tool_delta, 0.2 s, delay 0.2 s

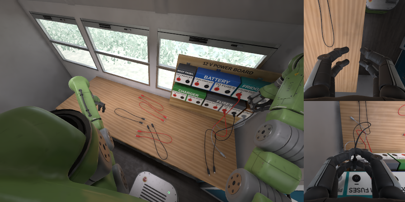R 544 442 327, 0 100 0, -92 0 38, 0, tips 18 -3 146, 18 6 147, -18 12 145, -18 -10 145. L -364 596 400, 0 100 0, -38 0 -92, 26, tips 18 21 147, 18 -21 147, -18 -21 147, -18 21 147. Base. Camera 819, 0 76 64, 100 0 0

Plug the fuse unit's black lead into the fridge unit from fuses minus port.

R499501500500500500500t500539467i500447446m500449454r500550454 L500501500500500500499t500499500i500500500m500500500r500500500 B500500500
